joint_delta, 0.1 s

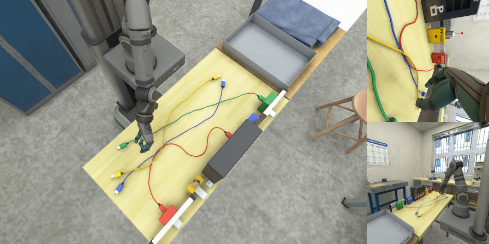R joints -14 10 -48 138 44 -18 -76, 361 -284 888, -17 -62 -77, 96 -27 0, 19, tips 13 17 105, 13 62 105, 5 36 62. Torso joints 497. Base. Camera 623 -342 1695, -24 29 -93, 73 68 2

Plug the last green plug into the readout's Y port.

R500498500502499499500501t500500500i500500500m500500500 B499500500
